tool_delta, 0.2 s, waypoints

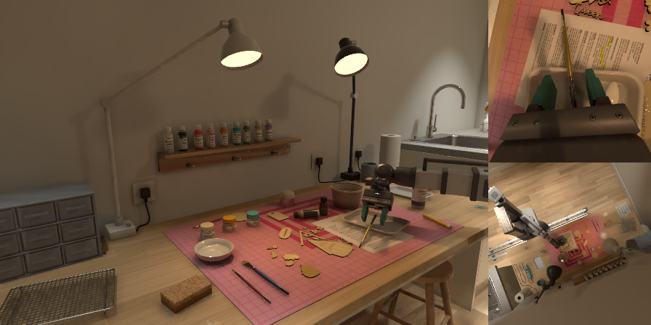R 446 441 1060, -40 73 -56, -82 0 58, 50. Base. Camera 488, 0 21 98, 100 2 0

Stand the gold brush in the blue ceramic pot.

R494502510501489499500
